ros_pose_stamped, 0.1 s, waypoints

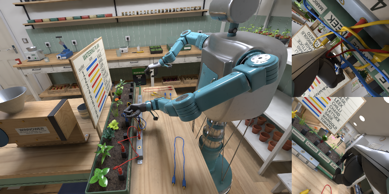R 444 -332 175, 36 0 -93, 93 0 36, 12, tips 17 28 106, 18 66 108, 6 44 74. L 610 119 144, 66 75 -5, -75 66 -1, 0, tips 15 -39 106, 19 -54 109, 7 -45 63. Base. Camera 479 717 652, 1 -84 -54, -100 3 -7
right_pose: {position: {x: 0.4439, y: -0.3318, z: 0.1750}, orientation: {x: 0.695, y: 0.696, z: 0.129, w: 0.131}}
right_gripper: {position: 0.0121}
right_thumb: {thumb_x: 0.0174, thumb_y: 0.0276, thumb_z: 0.1065}
right_index: {index_x: 0.0177, index_y: 0.0659, index_z: 0.1080}
right_middle: {middle_x: 0.0062, middle_y: 0.0436, middle_z: 0.0742}
left_pose: {position: {x: 0.6103, y: 0.1195, z: 0.1443}, orientation: {x: -0.301, y: 0.660, z: 0.279, w: 0.629}}
left_gripper: {position: 0.0000}
left_thumb: {thumb_x: 0.0151, thumb_y: -0.0392, thumb_z: 0.1058}
left_index: {index_x: 0.0188, index_y: -0.0538, index_z: 0.1091}
left_middle: {middle_x: 0.0065, middle_y: -0.0448, middle_z: 0.0628}
base: {forward: 0.0000, left: 0.0000, turn_left: 0.000}

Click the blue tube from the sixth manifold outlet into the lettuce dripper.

right_pose: {position: {x: 0.4434, y: -0.3325, z: 0.1754}, orientation: {x: 0.696, y: 0.695, z: 0.127, w: 0.125}}
right_gripper: {position: 0.0124}
right_thumb: {thumb_x: 0.0170, thumb_y: 0.0268, thumb_z: 0.1070}
right_index: {index_x: 0.0176, index_y: 0.0660, index_z: 0.1081}
right_middle: {middle_x: 0.0062, middle_y: 0.0436, middle_z: 0.0743}
left_pose: {position: {x: 0.6082, y: 0.1197, z: 0.1477}, orientation: {x: -0.298, y: 0.661, z: 0.283, w: 0.627}}
left_thumb: {thumb_x: 0.0208, thumb_y: -0.0590, thumb_z: 0.0917}
left_index: {index_x: 0.0237, index_y: -0.0318, index_z: 0.0917}
left_middle: {middle_x: 0.0066, middle_y: -0.0446, middle_z: 0.0629}
base: {forward: 0.0004, left: 0.0003, turn_left: 0.000}
